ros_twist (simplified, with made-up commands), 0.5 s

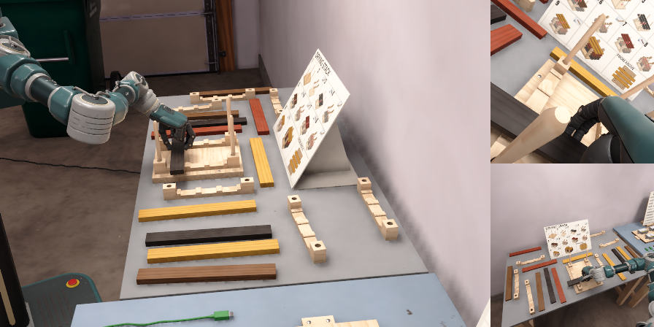R 471 -240 61, 2 -1 -100, 92 -39 3, 32, tips 14 23 124, 24 69 125, 7 70 125, -10 43 56, -22 42 51. Base. Camera -36 -1748 796, 39 80 -46, 89 -45 -5

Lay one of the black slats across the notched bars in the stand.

twist: {linear: {x: -0.001, y: 0.000, z: -0.024}, angular: {x: -0.01, y: 0.00, z: -0.01}}
gripper: {position: 0.017}
thumb: {thumb_x: 0.000, thumb_y: 0.000, thumb_z: 0.000}
index: {index_x: 0.000, index_y: 0.000, index_z: 0.000}
middle: {middle_x: 0.000, middle_y: 0.000, middle_z: 0.000}
ring: {ring_x: 0.000, ring_y: 0.000, ring_z: 0.000}
little: {little_x: 0.000, little_y: 0.000, little_z: 0.000}
cmd_vel: {linear: {x: 0.000, y: 0.000}, angular: {z: 0.000}}
